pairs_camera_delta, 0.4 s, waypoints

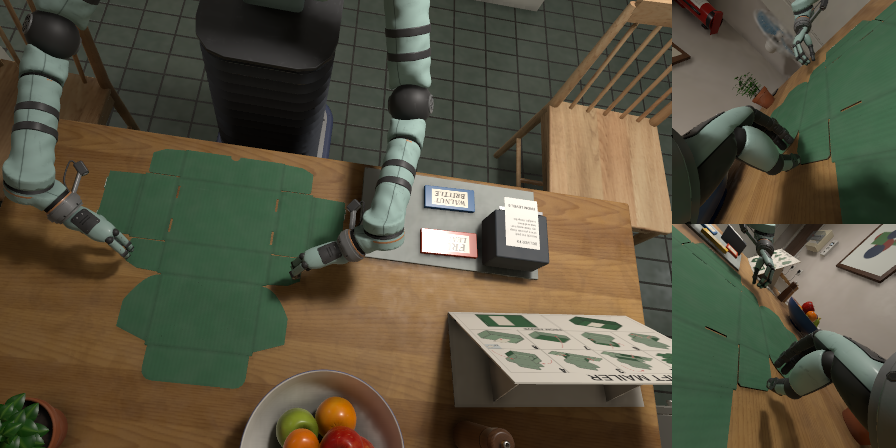R -428 45 929, 16 52 84, 80 43 -42, 16, tips 13 25 104, 18 54 106, 3 53 105. L -68 93 959, -42 43 79, 81 -21 55, 16, tips 13 -25 104, 18 -53 106, 3 -54 105. Base. Camera 977, 12 -34 -93

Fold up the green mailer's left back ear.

R: position x=-1 y=+1 z=+5 grip=+1 thumb thumb_x=+0 thumb_y=+1 thumb_z=+0 index index_x=+0 index_y=+0 index_z=+0 middle middle_x=+0 middle_y=+0 middle_z=+0 | L: position x=+0 y=+2 z=+6 rotation rx=-0.2 ry=+0.0 rz=-0.2 grip=+1 thumb thumb_x=+0 thumb_y=+0 thumb_z=+0 index index_x=+0 index_y=+0 index_z=+0 middle middle_x=+0 middle_y=+0 middle_z=+0 | base forward=+0 left=+0 turn_left=+0.0
